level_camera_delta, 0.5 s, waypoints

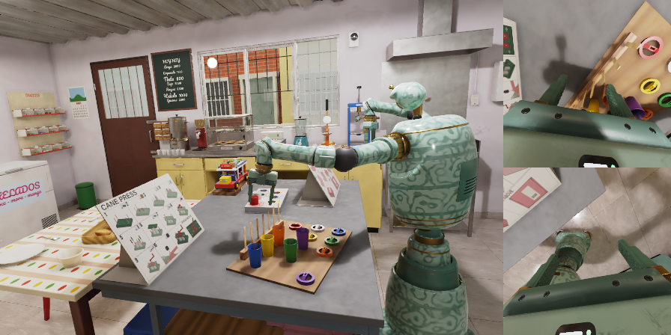R 682 283 1795, 0 100 -1, 62 0 78, 110. L 8 391 1162, -16 99 1, 97 16 -18, 72. Base. Camera 1413, -1 21 98, 100 7 0

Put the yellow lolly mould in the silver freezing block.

R500500500 L513513359478539494500
